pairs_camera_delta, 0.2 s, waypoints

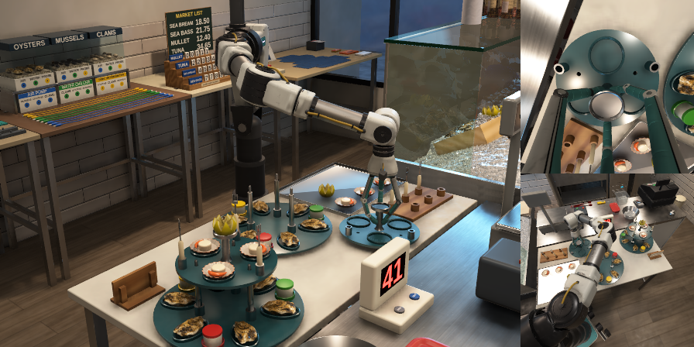R 347 135 1785, 2 93 36, -76 -22 61, 12, tips 0 -12 199, 10 6 199, -12 7 199. Base. Camera 820, -2 -93 -36

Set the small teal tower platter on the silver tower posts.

position x=-7 y=-55 z=-20 rotation rx=+0.0 ry=+0.2 rz=-0.2 grip=+6 thumb thumb_x=+0 thumb_y=+22 thumb_z=-9 index index_x=-27 index_y=-15 index_z=-14 middle middle_x=+29 middle_y=-17 middle_z=-15 | base forward=+0 left=+0 turn_left=+0.0
